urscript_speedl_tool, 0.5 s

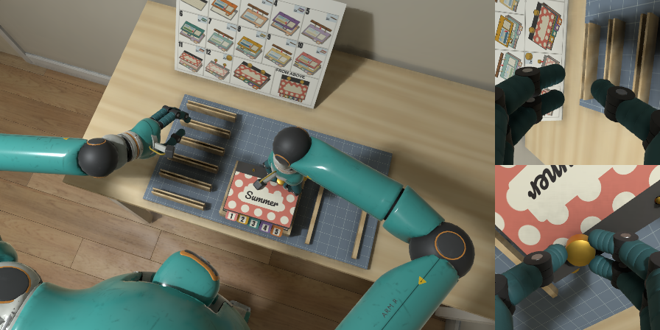R 81 924 256, 0 100 0, -63 0 78, 16, tips 0 -17 145, 12 17 147, -12 16 147. L -159 864 371, 53 64 56, -19 73 -66, 20, tips 0 19 146, 12 -18 147, -12 -18 147. Base. Camera 1839, 0 95 30, 100 0 0

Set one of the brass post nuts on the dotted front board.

speedl(in_tool([-0.018, -0.003, 0.016, 0.00, 0.00, 0.00]), a=5) # right
rq_move(253) # right
set_thumb([0.000, 0.000, 0.000]) # right
set_index([0.000, 0.000, 0.000]) # right
set_middle([0.000, 0.000, 0.000]) # right
speedl(in_tool([0.000, 0.000, 0.000, 0.00, 0.00, 0.00]), a=5) # left
rq_move(214) # left
set_thumb([0.000, 0.000, 0.000]) # left
set_index([0.000, 0.000, 0.000]) # left
set_middle([0.000, 0.000, 0.000]) # left
set_base([0.000, 0.000, 0.000])
